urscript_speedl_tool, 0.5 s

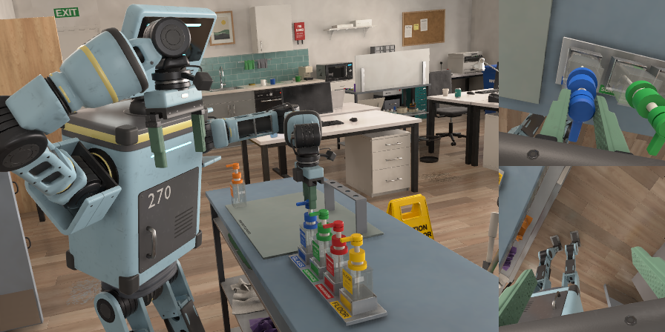R -143 180 826, 0 100 0, -49 0 -87, 110. L 144 466 1282, 0 100 1, 27 1 -96, 27. Base. Camera 1515, -2 25 97, 100 9 0

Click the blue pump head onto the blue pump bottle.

speedl(in_tool([0.000, 0.000, 0.000, 0.00, 0.00, 0.00]), a=5) # right
rq_move(0) # right
speedl(in_tool([0.000, 0.000, 0.000, 0.00, 0.00, 0.00]), a=5) # left
rq_move(92) # left
set_base([0.000, 0.000, 0.000])
